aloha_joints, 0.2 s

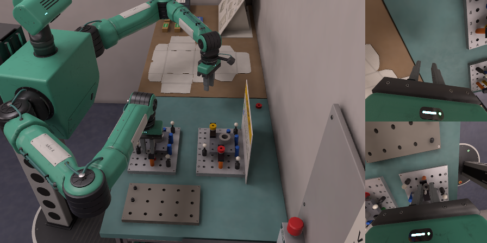R joints 94 35 -92 126 -87 88 -9, 425 -96 959, 0 -1 -100, -98 -17 1, 18. L joints 99 57 -97 107 95 -89 30, 564 305 975, 0 0 -100, -34 -94 0, 29. Torso joints 597. Camera 790 -939 1886, -20 72 -66, 97 24 -3
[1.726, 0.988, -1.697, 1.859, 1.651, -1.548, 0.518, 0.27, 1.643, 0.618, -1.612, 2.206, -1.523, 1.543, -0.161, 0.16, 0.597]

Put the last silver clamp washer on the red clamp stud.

[1.727, 0.988, -1.697, 1.860, 1.651, -1.548, 0.519, 0.27, 1.635, 0.547, -1.607, 2.169, -1.528, 1.538, -0.126, 0.00, 0.597]
